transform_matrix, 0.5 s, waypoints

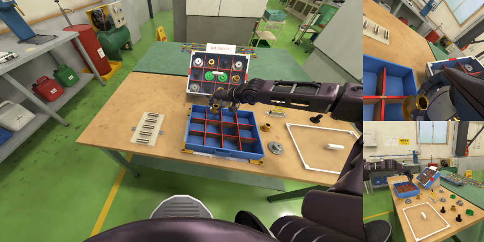R 544 -168 108, 13 4 -99, 76 64 13, 25, tips 13 21 104, 20 57 105, 5 59 106, -8 36 47, -18 35 43. Base. Head 0 52. Camera 126 -4 529, 62 0 -79, 0 -100 0
matrix: -0.639 0.757 0.133 0.544 0.767 0.641 0.038 -0.168 -0.056 0.126 -0.990 0.108; gripper: 0.025; thumb: 0.013 0.021 0.104; index: 0.020 0.057 0.105; middle: 0.005 0.059 0.106; ring: -0.008 0.036 0.047; little: -0.018 0.035 0.043
base: 0.000 0.000 0.000
head: 0.000 0.907

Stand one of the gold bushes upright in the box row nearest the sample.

matrix: -0.640 0.758 0.129 0.541 0.767 0.641 0.036 -0.174 -0.056 0.122 -0.991 0.105; gripper: 0.011; thumb: 0.014 0.038 0.099; index: 0.019 0.051 0.103; middle: 0.005 0.049 0.102; ring: -0.008 0.035 0.048; little: -0.018 0.034 0.043
head: 0.000 0.905
